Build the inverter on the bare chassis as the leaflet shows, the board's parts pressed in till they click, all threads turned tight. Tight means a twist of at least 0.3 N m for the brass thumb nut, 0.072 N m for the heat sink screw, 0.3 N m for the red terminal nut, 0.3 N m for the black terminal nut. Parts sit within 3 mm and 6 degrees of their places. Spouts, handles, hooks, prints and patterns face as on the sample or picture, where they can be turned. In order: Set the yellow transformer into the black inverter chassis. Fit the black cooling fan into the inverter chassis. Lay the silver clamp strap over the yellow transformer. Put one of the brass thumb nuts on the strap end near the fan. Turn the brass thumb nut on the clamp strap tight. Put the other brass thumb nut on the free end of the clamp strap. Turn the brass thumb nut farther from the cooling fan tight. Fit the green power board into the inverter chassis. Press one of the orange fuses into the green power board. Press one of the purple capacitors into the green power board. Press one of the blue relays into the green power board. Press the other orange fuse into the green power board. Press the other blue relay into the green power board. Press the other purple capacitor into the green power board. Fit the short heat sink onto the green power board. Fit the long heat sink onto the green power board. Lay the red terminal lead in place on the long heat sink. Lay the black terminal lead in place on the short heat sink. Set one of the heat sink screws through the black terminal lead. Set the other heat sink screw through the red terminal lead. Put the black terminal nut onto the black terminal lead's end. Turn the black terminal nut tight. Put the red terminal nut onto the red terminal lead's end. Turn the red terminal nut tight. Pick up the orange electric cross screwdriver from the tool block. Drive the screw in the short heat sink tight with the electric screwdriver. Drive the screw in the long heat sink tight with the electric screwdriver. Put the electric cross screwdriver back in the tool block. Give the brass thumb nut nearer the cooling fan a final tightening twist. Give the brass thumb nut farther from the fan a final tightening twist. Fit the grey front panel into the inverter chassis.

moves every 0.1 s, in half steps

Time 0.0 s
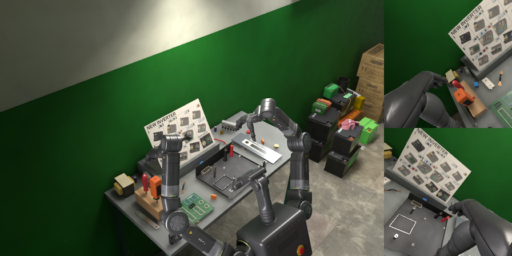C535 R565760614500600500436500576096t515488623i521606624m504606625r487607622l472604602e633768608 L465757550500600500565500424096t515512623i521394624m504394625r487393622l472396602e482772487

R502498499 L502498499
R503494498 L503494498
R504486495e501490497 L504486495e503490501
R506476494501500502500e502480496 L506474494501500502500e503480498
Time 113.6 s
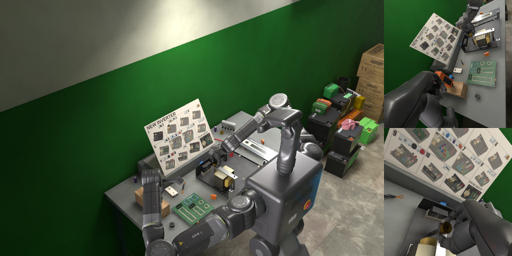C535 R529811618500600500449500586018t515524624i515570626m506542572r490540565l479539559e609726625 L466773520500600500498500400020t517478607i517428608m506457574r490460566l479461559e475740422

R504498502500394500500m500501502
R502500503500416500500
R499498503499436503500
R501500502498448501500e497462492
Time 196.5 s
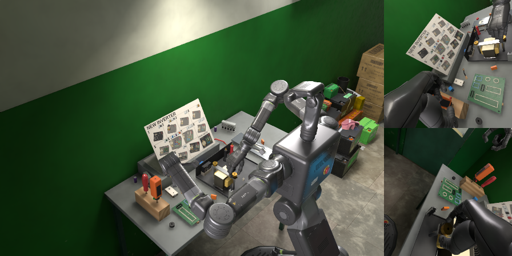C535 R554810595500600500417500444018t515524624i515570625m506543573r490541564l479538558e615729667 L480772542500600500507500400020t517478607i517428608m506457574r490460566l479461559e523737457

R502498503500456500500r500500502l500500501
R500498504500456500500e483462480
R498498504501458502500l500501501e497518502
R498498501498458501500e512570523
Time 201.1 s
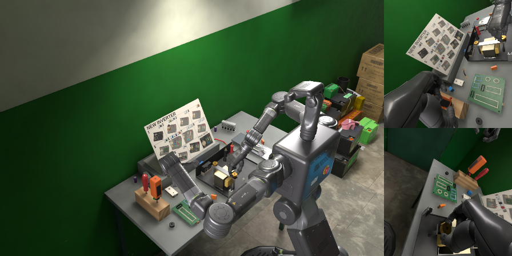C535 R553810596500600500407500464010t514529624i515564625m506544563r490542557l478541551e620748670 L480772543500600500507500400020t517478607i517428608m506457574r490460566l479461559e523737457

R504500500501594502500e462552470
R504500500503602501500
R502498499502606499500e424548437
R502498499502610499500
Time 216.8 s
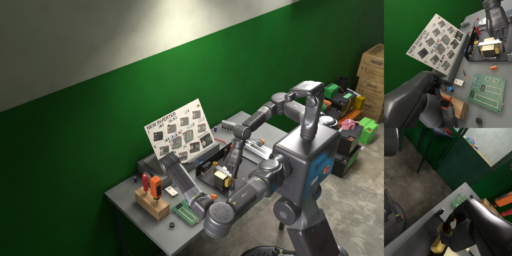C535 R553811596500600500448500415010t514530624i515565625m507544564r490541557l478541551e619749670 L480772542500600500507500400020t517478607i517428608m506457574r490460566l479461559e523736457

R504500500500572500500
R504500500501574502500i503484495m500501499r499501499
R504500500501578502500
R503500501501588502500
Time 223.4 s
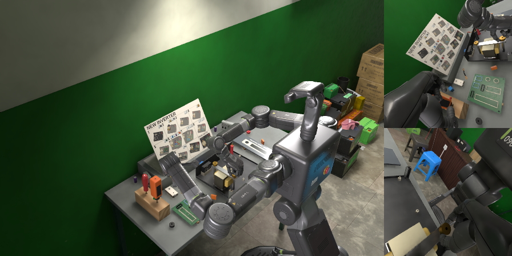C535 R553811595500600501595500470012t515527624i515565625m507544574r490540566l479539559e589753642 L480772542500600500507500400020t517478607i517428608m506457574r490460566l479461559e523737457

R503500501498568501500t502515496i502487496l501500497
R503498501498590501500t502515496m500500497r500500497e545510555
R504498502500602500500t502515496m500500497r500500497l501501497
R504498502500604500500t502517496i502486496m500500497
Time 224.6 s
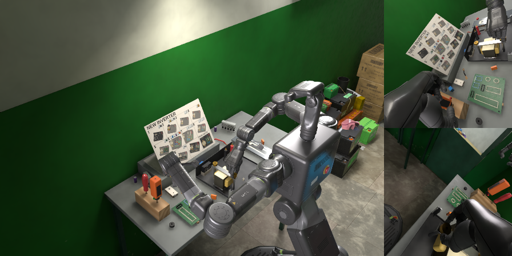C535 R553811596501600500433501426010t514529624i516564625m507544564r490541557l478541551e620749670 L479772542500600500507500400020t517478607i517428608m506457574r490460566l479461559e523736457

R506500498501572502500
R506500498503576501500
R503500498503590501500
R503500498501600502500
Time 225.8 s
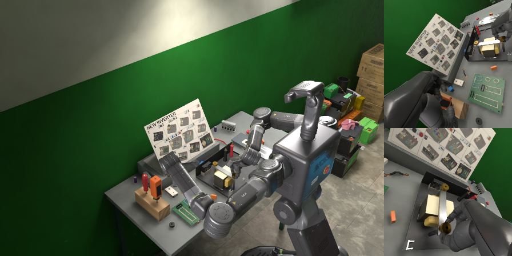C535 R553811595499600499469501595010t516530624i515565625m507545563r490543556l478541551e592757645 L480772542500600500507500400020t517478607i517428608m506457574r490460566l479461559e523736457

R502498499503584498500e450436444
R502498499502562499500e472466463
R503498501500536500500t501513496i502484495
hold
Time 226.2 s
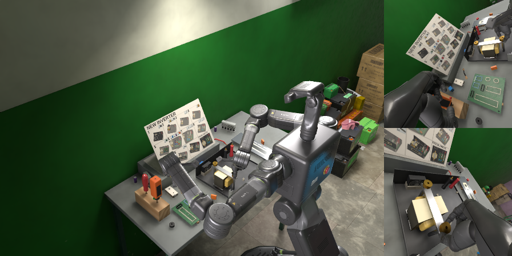C535 R554811595499600500508500600010t517530624i515565625m507545563r490543556l478541551e586749638 L480772542500600500507500400020t517478607i517428608m506457574r490460566l479461559e523736457

Rt500511497i501486496
Rt500506498i501491497
Rt500504499i501494499
Rt500502500i500498500
R500498500500496500500t500501500i500500501
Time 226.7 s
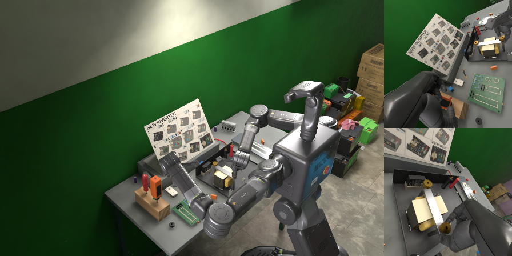C535 R553811595500600500507500600012t517529624i515566626m507545563r490543556l478541551e586749638 L480772542500600500507500400020t517478607i517428608m506457574r490460566l479461559e523736457

R500498500500490500500t500499500i500501500
R503500501500478500500t500498500i500501499e503504505
R503500501500446500500t500497500i500501499e516520521
R501500502500414500500t500497500i500502500e534532545
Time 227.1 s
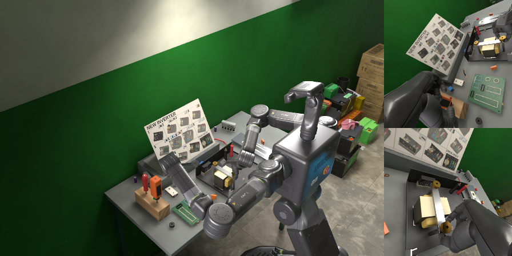C535 R553811595500600500478500597015t517527624i515569625m507545563r490543556l478541551e587750640 L480772542500600500507500400020t517478607i517428608m506457574r490460566l479461559e523736457

R501498502500400500500i500502500e549544559
R503498501500396500500e557526566
R501498502500396500500t500499500m500499502r500499501l500499501
R501498502500394500500t499499500m500499505r500499502l501498503
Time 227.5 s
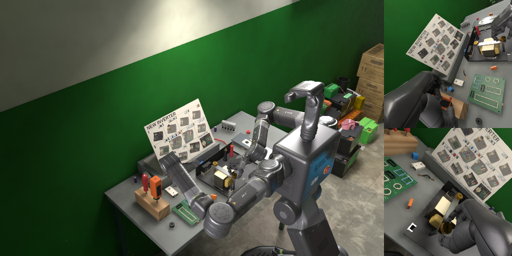C535 R553811595500600501416500554017t517525624i515570625m507544564r490542556l478541551e599754654 L480772542500600500507500400020t517478607i517428608m506457574r490460566l479461559e523736457

R501498502500394500500m500498507r500500505l500499504e567452567
R504498502498394501500t499499500m499499507r500499504l501499503e570446562
R504498502497394499500i500499500m499500506r500499507l501499505
R502500503499398498500
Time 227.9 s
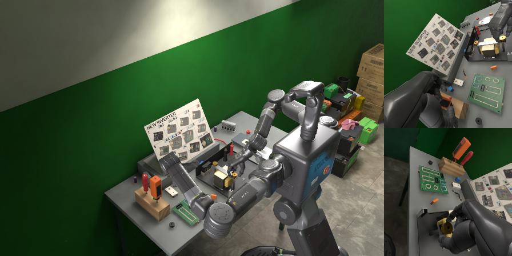C535 R554812595501600501402501479018t516524624i515570625m506543572r490541563l479539557e613743667 L480772542500600500507500400020t517478607i517428608m506457574r490460566l479461559e523737457

R499498503497414499500r500499504l500500504e521432510 Le500500500
R498496501497434499500t499500500r500500502
R498496501497444499500m500500501
R501498502498446501500
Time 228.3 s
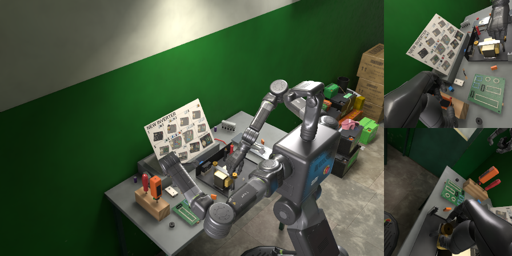C535 R554812595501600501422501438018t515524624i515570625m506543573r490540566l478539559e614729667 L480772542500600500507500400020t517478607i517428608m506457574r490460566l479461559e523737457

R500498504498452501500
R498498504501456502500e493508497
R499498503500458500500e509564518
R504498502499458498500e513588520
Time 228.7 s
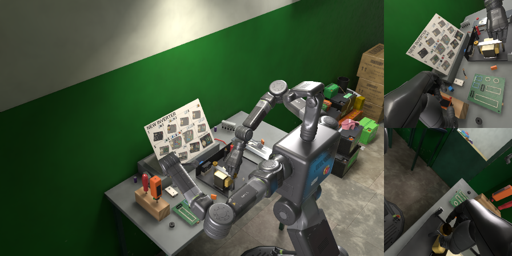C535 R553811595500600500449501414017t515524624i515570625m506543574r490541566l478539559e614729666 L480772542500600500507500400020t517478607i517428608m506457574r490460566l479461559e523737457

R503498501500452500500e508590512
R502500499500430500500e491606494
R502500499500408500500
R503498501500396500500
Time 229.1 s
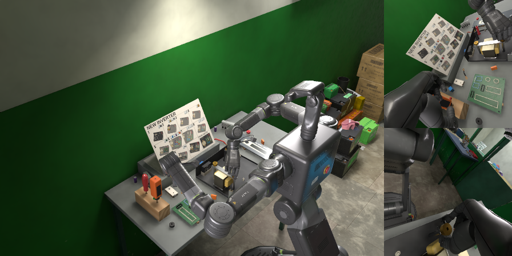C535 R553811595500600500503500400017t515524624i515570625m506543574r490541566l478539559e612749665 L480772542500600500507500400020t517478607i517428608m506457574r490460566l479461559e523736457

R501498502500392500500
R501498502500394500500e426506436
R503498501501394502500
R504498502503394501500e435508428
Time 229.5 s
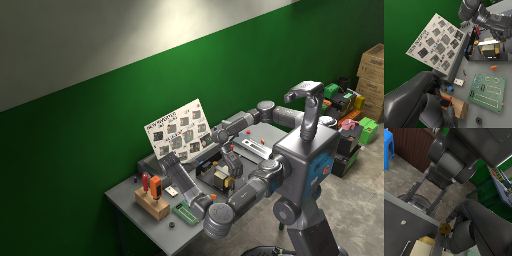C535 R553811595500600499573500431017t515524624i515570625m506543574r490541566l478539559e597752653 L479772542500600500507500400020t517478607i517428608m506457574r490460566l479461559e523737457

R503498501503398501500
R501500502503416501500
R502500503503438501500
R502500503503466501500
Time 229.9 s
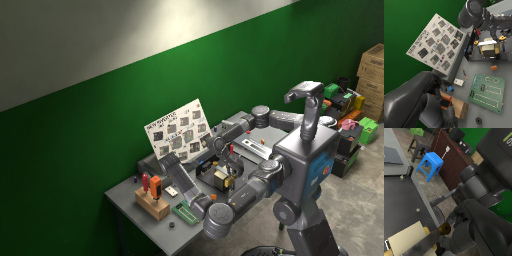C535 R553811595500600499597500477017t515524624i515570625m506543574r490541566l478539559e589752642 L480772542500600500507500400020t517478607i517428608m506457574r490460566l479461559e523737457

hold
hold
R501498502500500500500
hold
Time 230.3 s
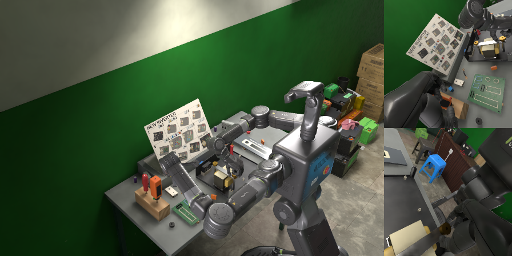C535 R553811595500600500598500482017t515524624i515570625m506543574r490541566l478539559e588752641 L480772542500600500507500400020t517478607i517428608m506457574r490460566l479461559e523737457

R503498501
Rt500503500i500497500
Rt500505500i500495500
Rt500505500i500494500
Rt500499500i500494500
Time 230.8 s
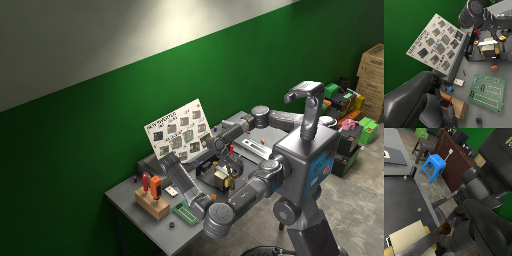C535 R553811595500600500598500482013t515527625i515566626m506543574r490541566l478539559e588752641 L480772542500600500507500400020t517478607i517428608m506457574r490460566l479461559e523737457

R503498501500502500500t500499500i500494500
R503498501500504500500t501506498i501494498
R501500502500508500500t501513497i502489496m500500497r500500497l501500498
R501500502500522500500t501515496i502487495
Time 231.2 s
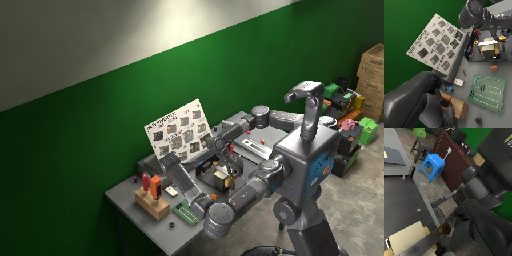C535 R553811595500600500598500480012t515527624i515564626m506543574r490541566l478539559e588752641 L480772542500600500507500400020t517478607i517428608m506457574r490460566l479461559e523737457

R501498502500542500500m500500497r500500497l501501497e516502521
R503498501501568502500t502514497i502487496m500500497r500500497
R503498501501590502500m500500497l501500498
R503498501498600501500t502515496i502486495m500500497r500500497l500500498e557512563
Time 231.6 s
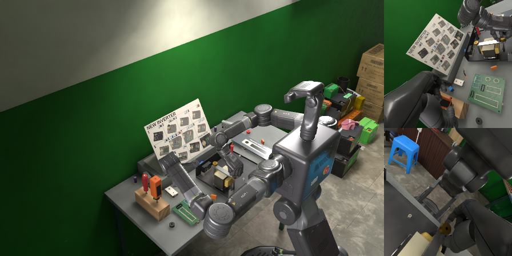C535 R553811595500600501577501437011t514528624i515564625m506543569r490541562l479540556e595754650 L480772542500600500507500400020t517478607i517428608m506457574r490460566l479461559e523736457

R503498501498602501500i502485495m500500497l500500498
R503498501498604501500t503516496m500500497r500501497l500500498
R503498501498604501500m500500497l500501498e574496560
R503498501498600501500
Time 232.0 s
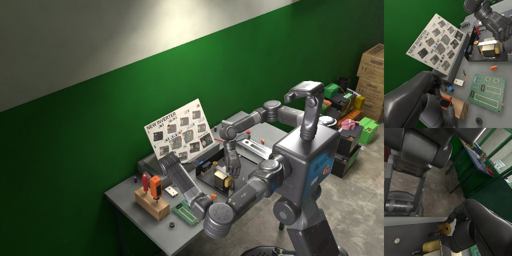C535 R553811595500600501512501401010t514528624i515564625m506544565r490541559l479540553e609755663 L480772542500600500507500400020t517478607i517428608m506457574r490460566l479461559e523737457

R503498501498596501500m500501498r500501498l500501498
R504498500498570501500
R504498500498542501500e518482513
R504498500500528500500t504515496m500501499r499501499l500501499
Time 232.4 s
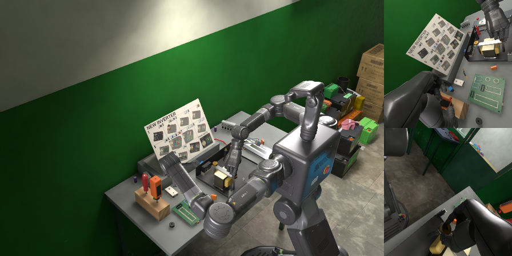C535 R553811595500600500460500408011t513528624i515564625m506544564r490542557l478541551e618751669 L480772542500600500507500400020t517478607i517428608m506457574r490460566l479461559e523737457

R504498500500524500500
R504498500500522500500
R506498498500522500500
R506498498501524502500
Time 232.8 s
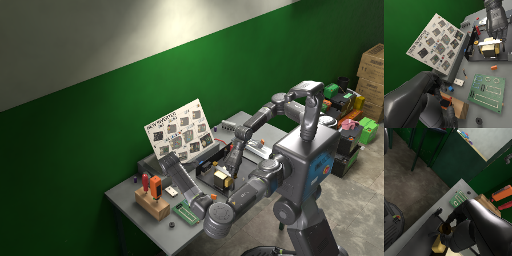C535 R553811595500600500444500417011t514528624i515564625m506545563r490543556l478542551e620749670 L479772542500600500507500400020t517478607i517428608m506457574r490460566l479461559e523736457

R504498500501524502500
R504500500500530500500e506510501
R506500498502548499500
R506500498502566499500
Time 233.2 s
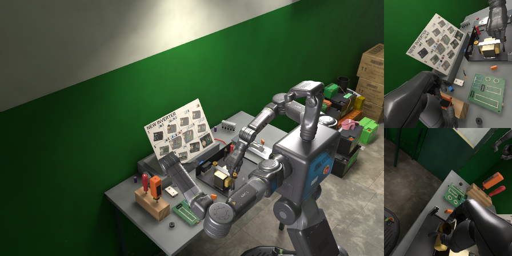C535 R553811596501600500425501434011t514529624i515564625m506545563r490543556l478542551e621751671 L480772542500600500507500400020t517478607i517428608m506457574r490460566l479461559e523737457

R506500498500580500500
R506498498501592502500
R503498498501600502500t505514496i502485496
R503500498501604502500
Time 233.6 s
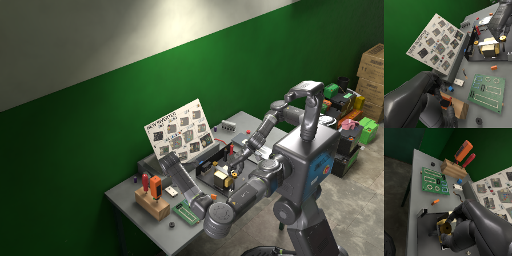C535 R553812596501600500401501483011t513529624i515565625m506545563r490543556l478542551e618761666 L480772542500600500507500400020t517478607i517428608m506457574r490460566l479461559e523737457

R503498498501606502500e428552432
R502498496501606502500t508514496i502484495
R502498496502602499500e418514424
R503498498502596499500i502486495e416466435
